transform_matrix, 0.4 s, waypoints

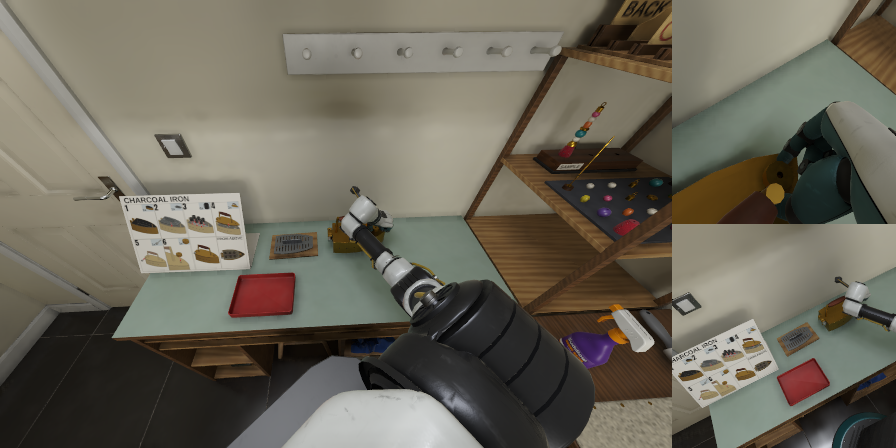R 420 -597 92, 21 -7 -97, -31 -95 0, 13, tips 15 26 125, 15 66 125, 7 43 74, -10 40 66, -21 39 59. Base. Camera 52 -59 761, 53 -46 -72, -66 -75 0
matrix: 0.927 -0.308 0.213 0.420 -0.300 -0.951 -0.072 -0.597 0.224 0.003 -0.974 0.092; gripper: 0.013; thumb: 0.015 0.026 0.125; index: 0.015 0.066 0.125; middle: 0.007 0.043 0.074; ring: -0.010 0.040 0.066; little: -0.021 0.039 0.059
base: 0.000 0.000 0.000

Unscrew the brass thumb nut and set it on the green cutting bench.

matrix: 0.963 -0.169 0.209 0.421 -0.166 -0.986 -0.031 -0.596 0.212 -0.005 -0.977 0.091; gripper: 0.000; thumb: 0.018 0.054 0.115; index: 0.019 0.043 0.116; middle: 0.007 0.043 0.069; ring: -0.010 0.040 0.061; little: -0.020 0.039 0.056
